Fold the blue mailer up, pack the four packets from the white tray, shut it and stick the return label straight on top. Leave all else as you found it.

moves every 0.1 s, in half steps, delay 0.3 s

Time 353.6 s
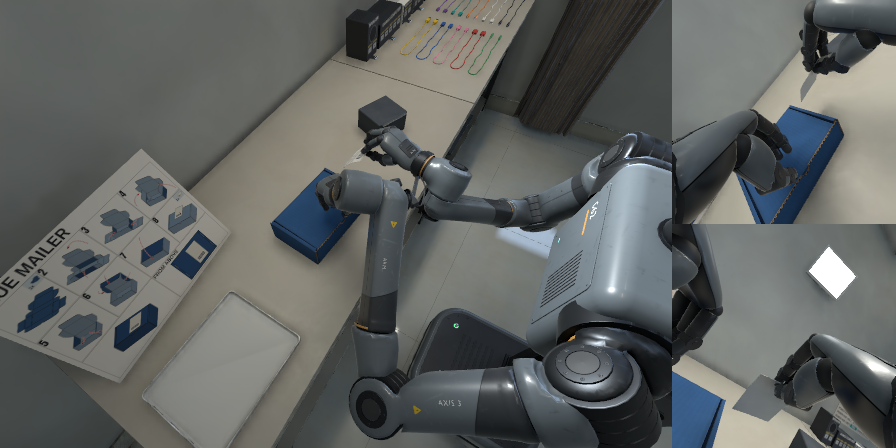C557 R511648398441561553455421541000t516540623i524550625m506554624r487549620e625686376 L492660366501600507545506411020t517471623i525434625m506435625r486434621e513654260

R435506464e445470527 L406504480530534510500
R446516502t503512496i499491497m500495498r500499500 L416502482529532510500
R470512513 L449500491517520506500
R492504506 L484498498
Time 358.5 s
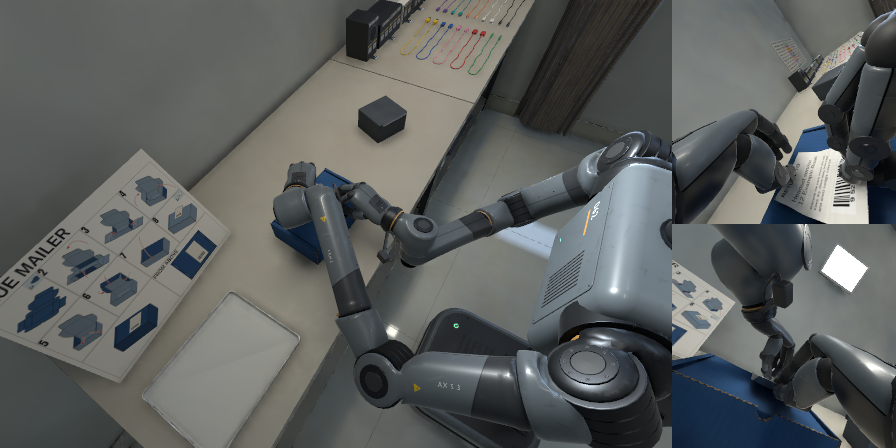C557 R494668374433561543459422547000t517538623i524549624m506553623r487547620e615683378 L474669391498591541503541409017t517468623i525434625m506435625r486434621e514655273

Rt500498500i500502501m500502500r500503500 L498516501
Rt500498500i500504501m500503500r500503500 Lt498511502
R500500500t500495500i501508501m500506501r499507500
R510498494t500488500i502516500m500512501r499513500 Lt498511502
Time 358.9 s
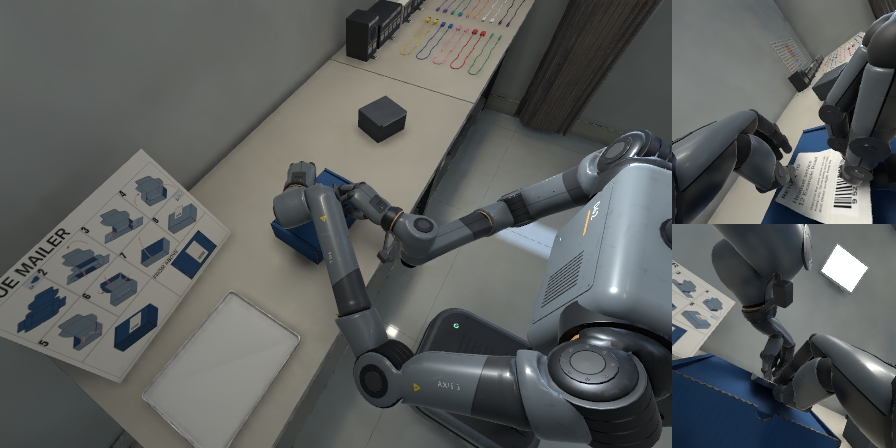C557 R494668374433561543459422547000t517536624i524549625m506554623r487548620e615683378 L474669391498591541503541409017t517468623i525434625m506435625r486434621e514655273

R524494486t500480499i502519500m500515501r498517501 Lt498512502
R544486481t500476498i502518499m500515500r498517501
R562476483t500478498m500510501e542508505 L501520498t495511501
R574472494t500484498r499509500e553506512 L514520487
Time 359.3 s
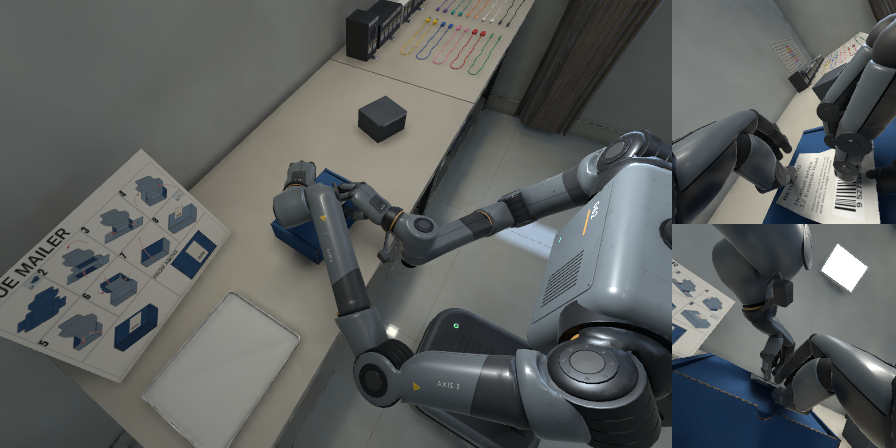C557 R495668374434561543459422547016t517529624i525561625m506563624r486558620e616684378 L474669392499591541503541409019t519470624i525434625m506435625r486434621e514655273

R577472506e559504513 L526520478t496511501
R580470509t500499499 L534516472t498513502
R577470508t500503500 L539516469t500515502
R547480504t500506501 L539516469t501515502
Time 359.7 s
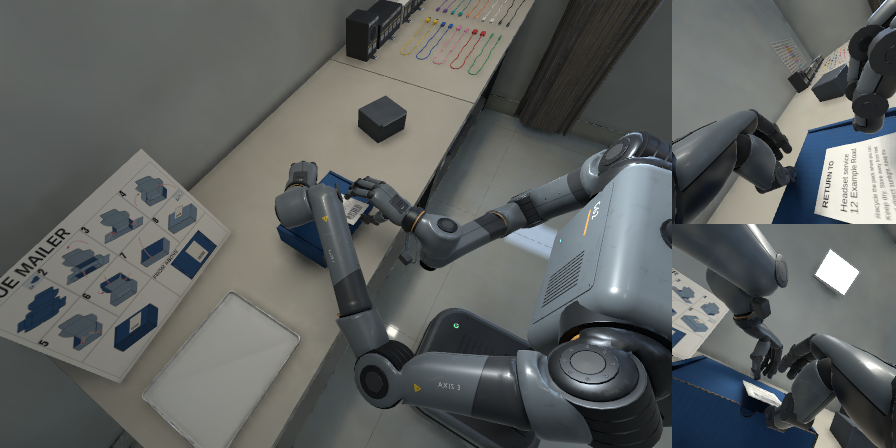C557 R507664371433561543459422547052t517507622i526575625m506575625r485572621e624685379 L476669391498591541503541409018t515469623i525434625m506435625r486434621e515656272

R514494504t500507501 L539516471t502516502
Rt500507501 L535516470t503515502
R498502501 L537514470t504514502
Rt500504501 L534506474t504514502
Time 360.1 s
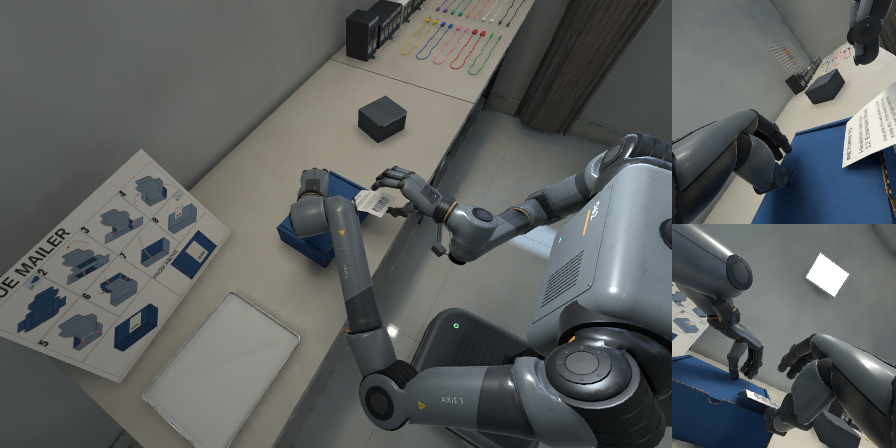C557 R522658372433561542459422547051t517508622i526576625m506576625r485576621e636685381 L484669384498591541502542409020t513471623i525434625m506435625r486434621e518662263

Rt500503501 L527494476t504514502
Rt500503501 L510476478
L493458471t502505501
L478456451t499492499
